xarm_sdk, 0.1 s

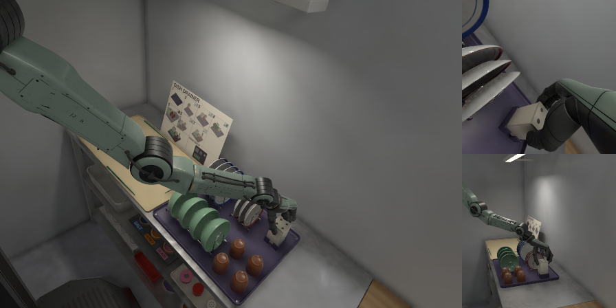R 718 -366 908, 4 -34 -94, 100 9 1, 51, tips 20 20 149, 31 90 150, 8 90 150, -14 52 67. Base. Camera 60 -622 1729, 59 51 -63, 74 -65 16
arm.set_servo_cartesian([718.3, -366.1, 908.2, 179.5, 20.3, 95.1])
arm.set_gripper_position(375)
arm.move_thumb(20.1, 20.2, 148.6)
arm.move_index(30.9, 90.1, 149.8)
arm.move_middle(8.4, 90.2, 149.8)
arm.move_ring(-13.8, 52.2, 67.1)
base.move(0.0, 0.0, 0.0)

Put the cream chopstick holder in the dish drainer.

arm.set_servo_cartesian([718.7, -365.3, 899.4, 179.3, 20.3, 95.0])
arm.set_gripper_position(266)
arm.move_thumb(20.8, 36.7, 145.8)
arm.move_index(30.5, 81.6, 148.1)
arm.move_middle(8.0, 81.6, 147.8)
